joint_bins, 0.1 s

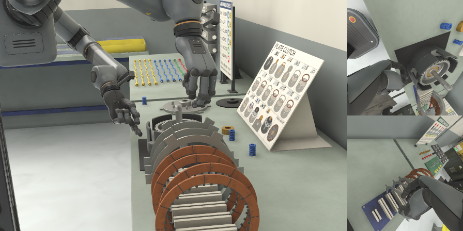R joints 49 118 -66 130 82 -77 113, 404 -478 239, -12 26 -96, 11 -96 -27, 20, tips 16 29 124, 25 65 125, 6 65 125, -13 40 66. L joints 35 49 -77 114 -128 18 -9, 334 -115 105, 19 -98 7, -2 7 100, 0, tips 35 -78 95, 30 -110 121, 6 -40 65, -13 -38 59. Torso joints 734. Base. Camera 66 -1380 493, 29 91 -29, 95 -31 -4

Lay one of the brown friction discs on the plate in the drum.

124 136 125 128 121 131 133 54 128 128 128 128 128 128 128 128 128 128 128 128 128 128 128 128 128 128 128 0 128 128 128 128 128 128 128 128 128 128 128 128 128 128 128 128
